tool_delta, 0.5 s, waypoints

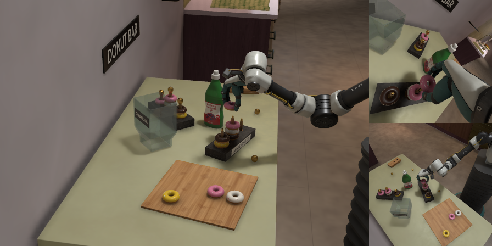R 187 765 1696, -1 100 2, -45 -2 89, 48, tips 15 15 124, 24 78 125, 6 78 125, -9 40 63, -21 39 57. Base. Camera 935, 1 45 89, 100 -1 0

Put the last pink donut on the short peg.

R432523547500499520485t499503500i500498500m499499500r500500500l500500500 B500500500
